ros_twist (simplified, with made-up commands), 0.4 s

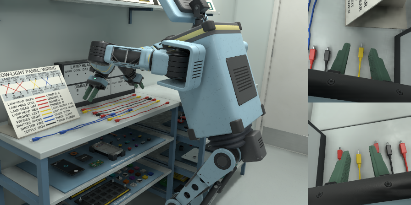R 564 -174 929, 7 -74 -67, -100 -9 -1, 36. L 572 243 929, 7 61 -79, 99 -11 0, 36. Base. Camera -549 1256 1338, 55 -79 -27, -81 -58 5

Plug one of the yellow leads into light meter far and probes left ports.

right_twist: {linear: {x: 0.029, y: 0.001, z: -0.068}, angular: {x: 0.00, y: -0.01, z: -0.23}}
right_gripper: {position: 0.036}
left_twist: {linear: {x: 0.027, y: 0.000, z: -0.064}, angular: {x: 0.00, y: 0.01, z: 0.22}}
left_gripper: {position: 0.036}
cmd_vel: {linear: {x: 0.000, y: 0.000}, angular: {z: 0.000}}
